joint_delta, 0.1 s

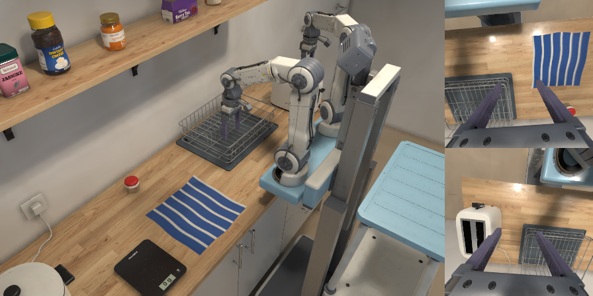R joints 34 -9 112 0 77 -34, 511 -338 350, 0 0 -100, -1 100 0, 76. L joints 2 -7 124 0 64 -1, 551 195 285, 0 0 -100, -1 100 0, 76. Torso joints 806. Camera -145 1135 1180, 48 -60 -64, -79 -61 -1

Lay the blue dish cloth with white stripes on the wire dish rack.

R425460566500474530500 L550498521500481495500
